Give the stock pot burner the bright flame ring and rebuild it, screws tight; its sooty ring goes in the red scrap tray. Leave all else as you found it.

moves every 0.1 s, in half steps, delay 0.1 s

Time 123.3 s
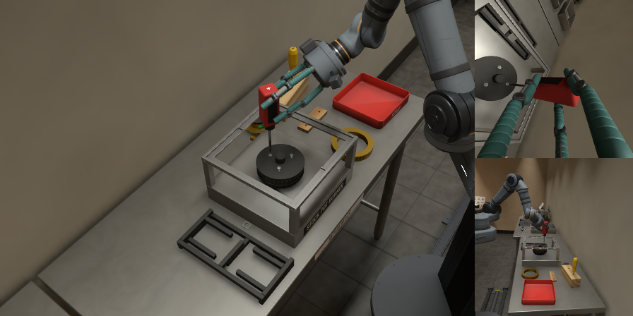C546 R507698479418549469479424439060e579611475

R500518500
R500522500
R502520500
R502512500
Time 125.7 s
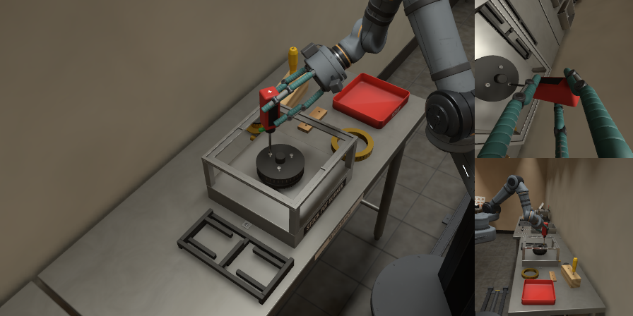C546 R508701480418547469479423439060e578613478

hold
hold
R496520499
hold
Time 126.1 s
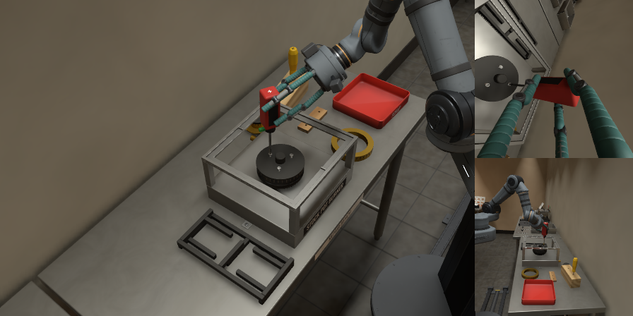C546 R508700480417547469479423439060e578613478

R496520499
hold
hold
R497518496
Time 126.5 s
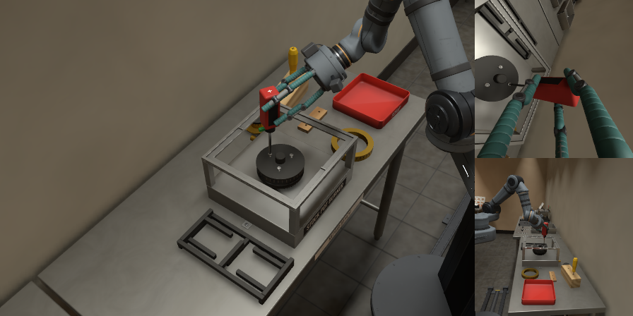C546 R508700480417547469479423439060e579613478

hold
hold
hold
hold
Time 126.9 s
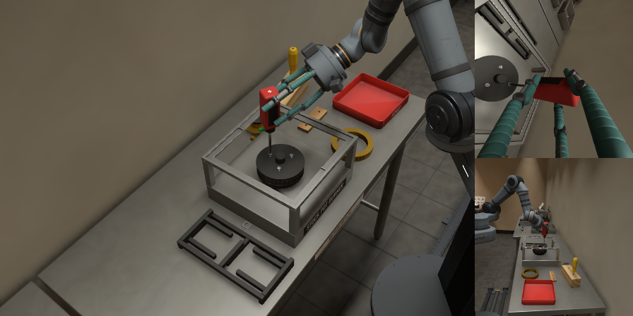C546 R508700480417547469479424439060e579613477

hold
hold
hold
hold
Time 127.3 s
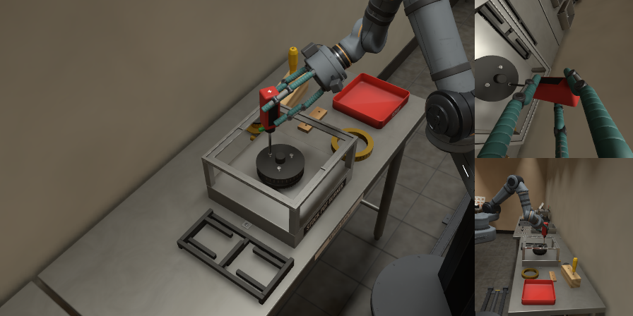C546 R508700480417547469479424439060e579613477

hold
hold
hold
hold
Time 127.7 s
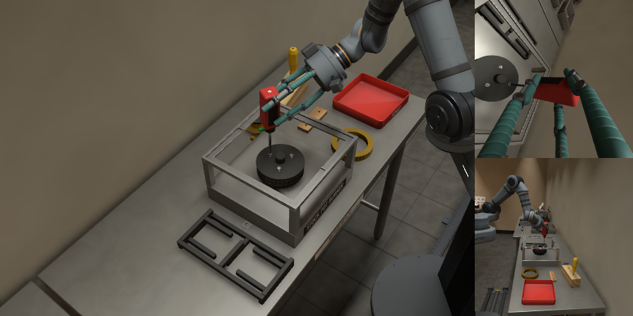C546 R508700480417547469479424439060e579613477

hold
R496516499
R496512499
R496506499
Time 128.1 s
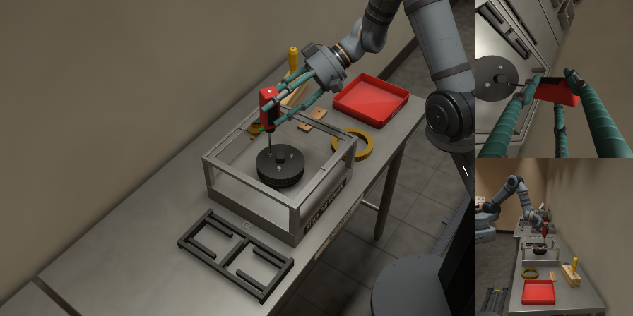C546 R508700480418547469479424439060e579613477

R498498498
R500490498
R499482496
R491482484
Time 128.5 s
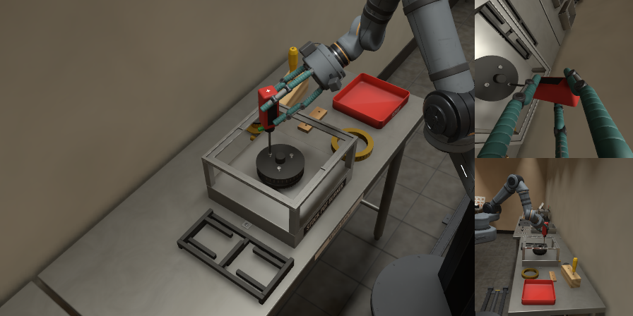C546 R507699479418549469478424439060e579612476

R479488467
R461494449
R452498434
R452504432500500502500
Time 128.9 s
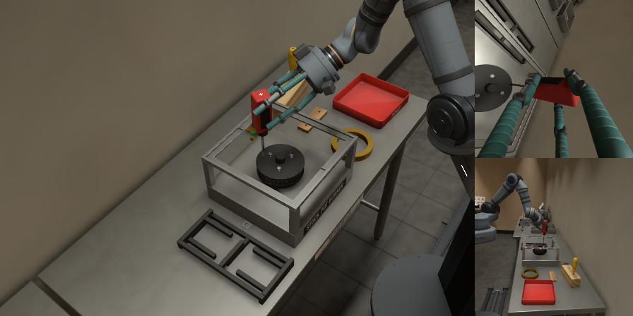C546 R501697471418549468479424439060e577610470

R458514441
R473542465
R489564488
R500568500
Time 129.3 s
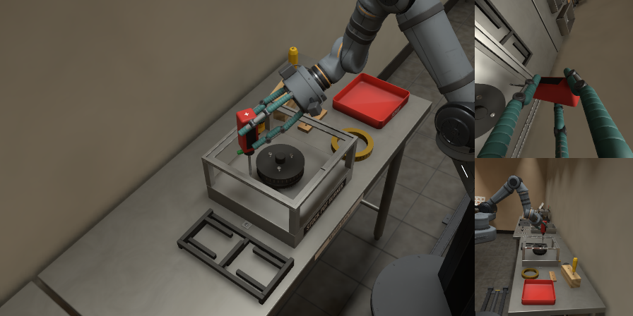C546 R494703461418548469479424438060e571613464

R500556502
R498538498
R493524495502500500500
R489512494
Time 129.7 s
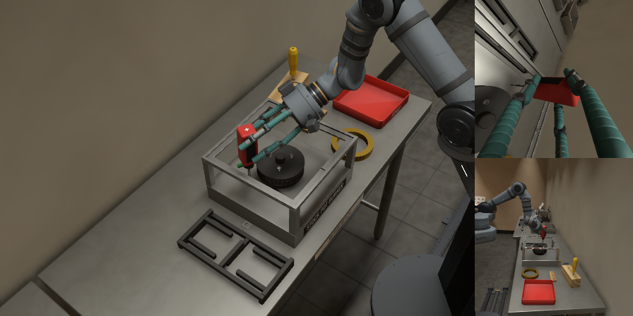C546 R493714461418548469479424439060e566622469

R484502493
R482498491
R482498491
R491498496
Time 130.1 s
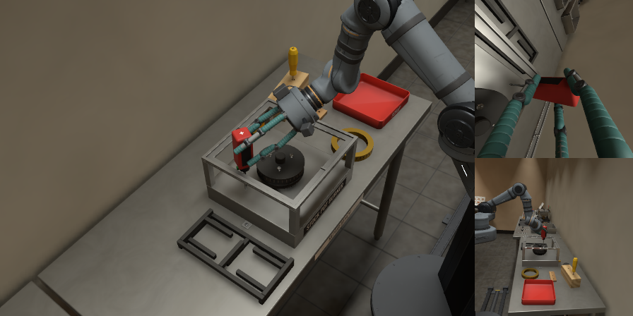C546 R490715460418549469479425438060e564624468

R493498495
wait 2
R502496498
R508492500
R513470502
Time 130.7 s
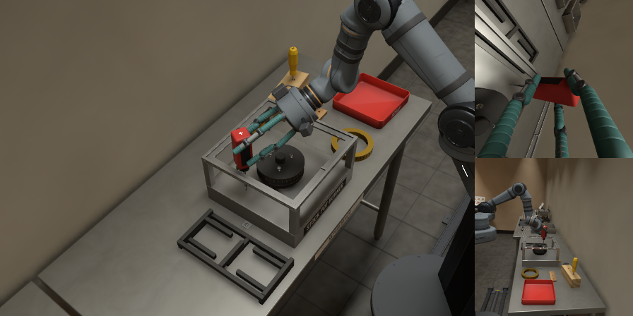C546 R490715460419549469478425437060e563623467

R513444506
R511424512
R511418522
R515420554
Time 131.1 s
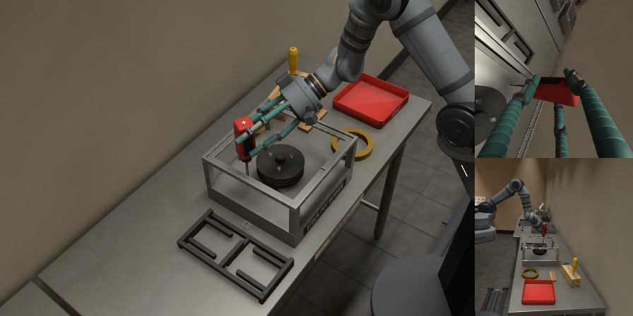C546 R492705461418548469479424438060e568615465

R523424587500504502500
R529440615500510502500
R532458628500518502500
R532472630498526502500
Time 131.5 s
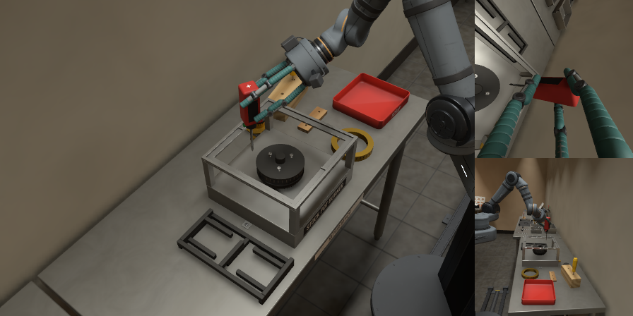C546 R496690477417549472477425438060e576607467

R532476630500532500500
R534478630500536500500
R534478630500538502500
R534478632500540502500
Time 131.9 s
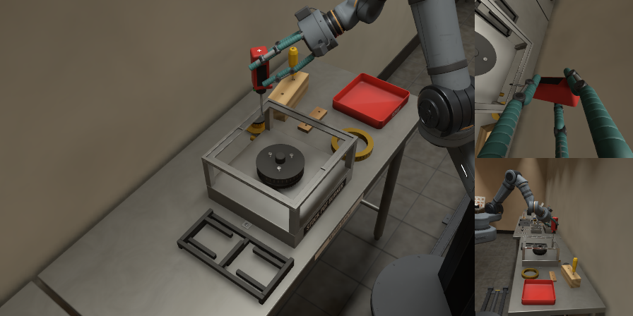C546 R503685505413549490464424445060e581605474

R534480632500542500500
R534480632502542500500
R534486630502540500500
R533506626500538500500
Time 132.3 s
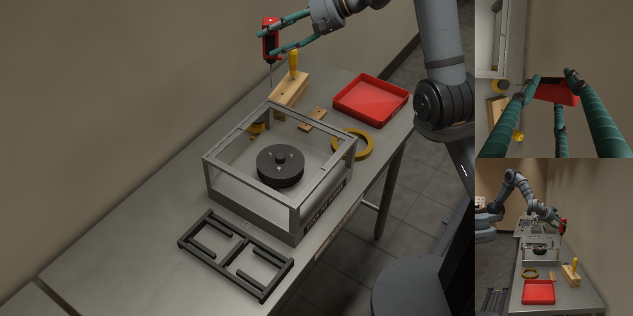C546 R511681533414548516450424458060e585605479

R532532620500536502500
R525570595502532502500
R520598567502528500500
R511606533502520500500
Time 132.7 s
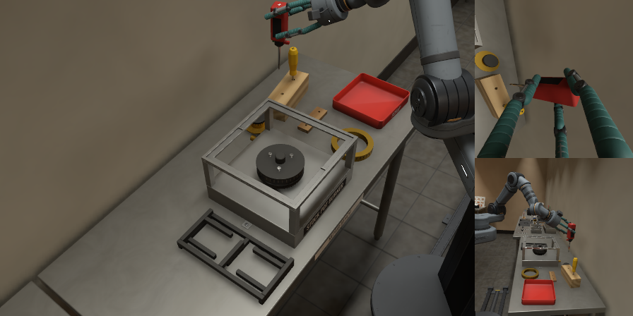C546 R517688558420548537441424473060e584611489

R504598511500512498500
R500572500
R499544496
R499522496
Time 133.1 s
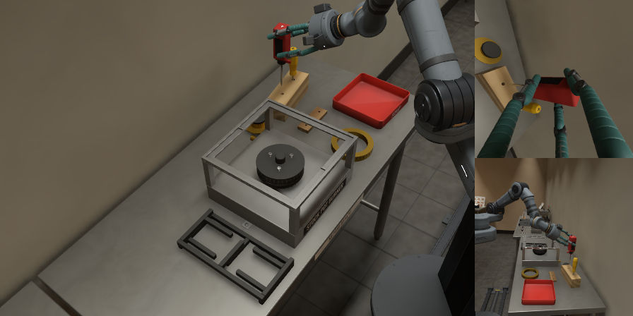C546 R519707563425548545439424479060e582624496

R499510496
R500504498
hold
hold
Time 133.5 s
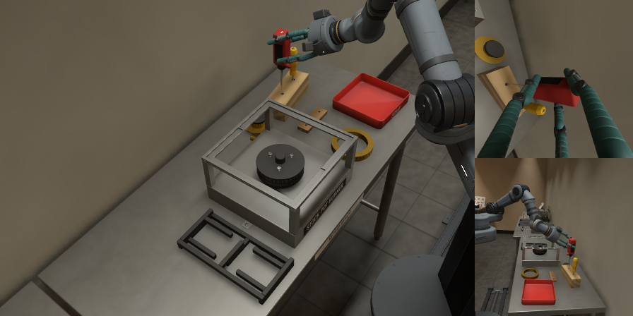C546 R518711563425549545438424479060e581627497

hold
hold
R504506497
R505514495
R505520497
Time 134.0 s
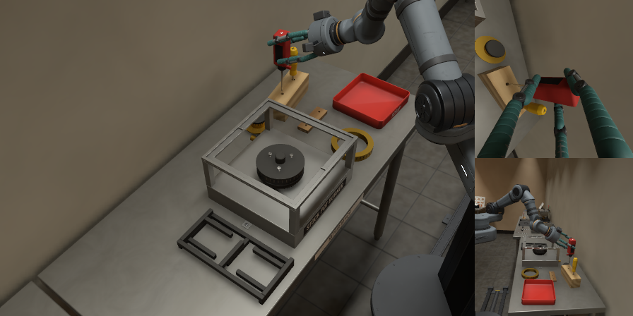C546 R519712563425549545438424479060e582627497

R502524498
R500534500
R500546500
R502552500
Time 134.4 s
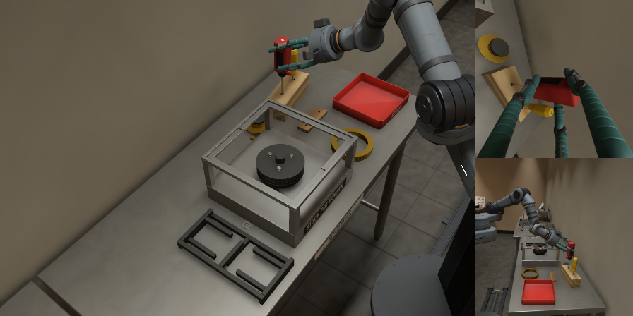C546 R519719562425548545438424478060e581631498

R502550500
R502540500500502500500
R502526500
R500512498
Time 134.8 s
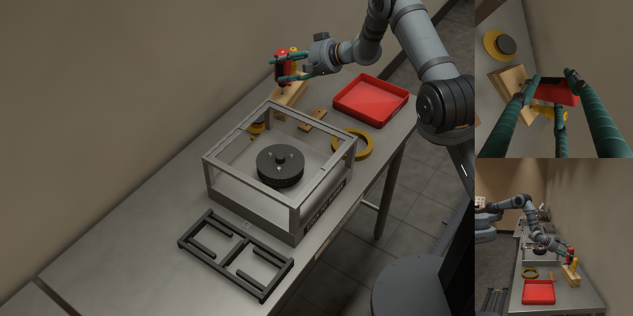C546 R519729562425548545439424479060e581640502

hold
hold
R502498500
hold
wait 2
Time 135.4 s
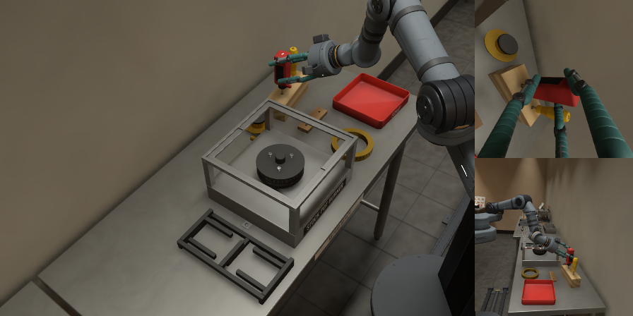C546 R519730562425548545438424479060e580642502

R502498500
hold
hold
R502498500500500500520
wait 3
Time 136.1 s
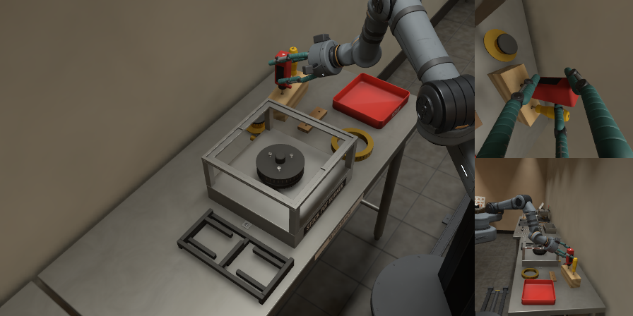C546 R519729563425548545439424479067e581642502

R500502500
R500502500
R507490495
R522472486
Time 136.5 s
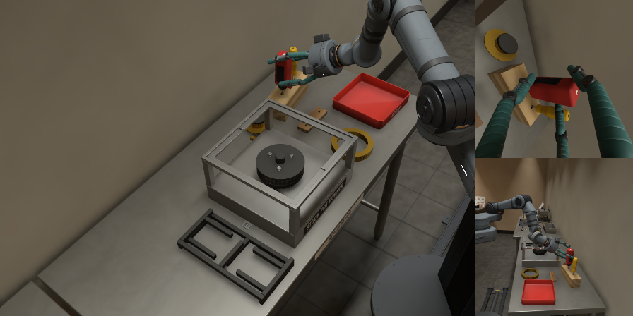C546 R520729562425548545438424479080e581641502

R538450478
R551434471
R545438460501496496460
R526456446500490490460
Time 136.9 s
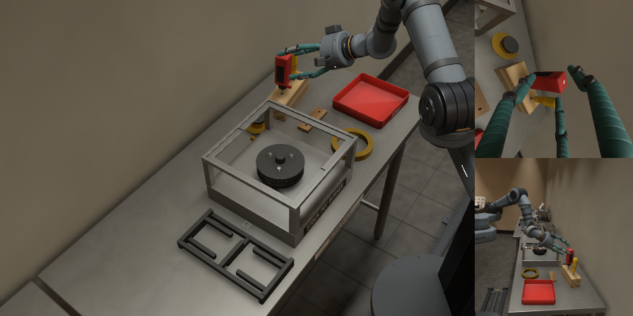C546 R528718557425548546438424479080e586632497

R499482421500478478460
R475502395501464465460
R462514381504456456460
R460520382504452450461
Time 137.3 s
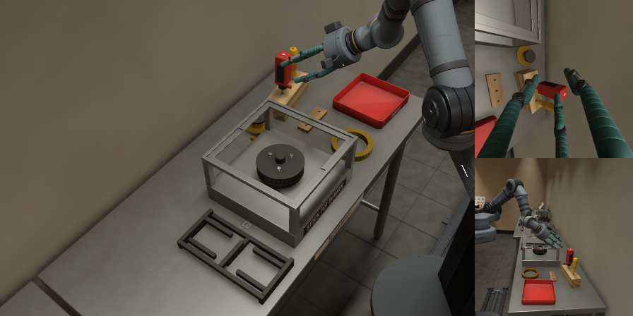C546 R527715539428562532430437465056e587619487

R460522390504450448500
R464522399502448447500
R468520411502452451500
R472518422504458456500e440474483
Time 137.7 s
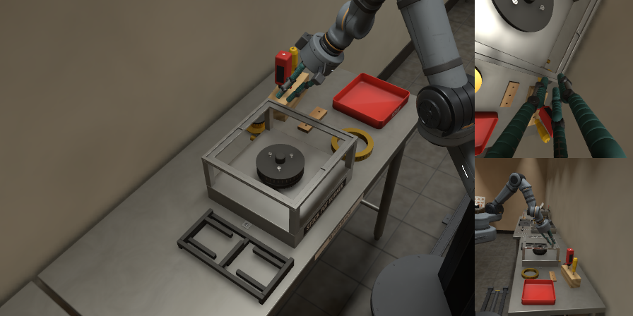C546 R519719516448585511430465438022e575609478

R475516425502460461500e445486482
R474518422503462463500
R471522418503462463500
R469528418503464463500
